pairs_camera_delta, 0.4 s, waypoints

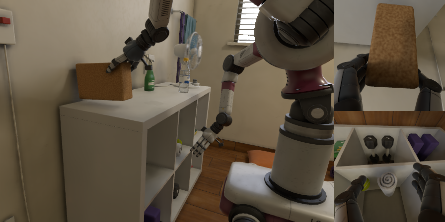R 177 221 1263, -61 74 28, -26 14 -95, 107, tips 0 -64 145, 23 62 147, 0 61 147, -23 61 147. L -204 -171 877, -72 54 43, -37 21 -90, 70, tips 0 47 145, 23 -40 146, 0 -40 147, -23 -40 147. Camera 997, 6 -97 -25

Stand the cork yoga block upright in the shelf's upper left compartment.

R: position x=+0 y=+0 z=+0 grip=+1 thumb thumb_x=+0 thumb_y=+0 thumb_z=+0 index index_x=+0 index_y=+0 index_z=+0 middle middle_x=+0 middle_y=+0 middle_z=+0 ring ring_x=+0 ring_y=+1 ring_z=+0 | L: position x=+11 y=-6 z=-5 rotation rx=-0.7 ry=+1.8 rz=+0.8 grip=-15 thumb thumb_x=+0 thumb_y=-34 thumb_z=-7 index index_x=+0 index_y=+19 index_z=-3 middle middle_x=+0 middle_y=+20 middle_z=-3 ring ring_x=+0 ring_y=+20 ring_z=-4
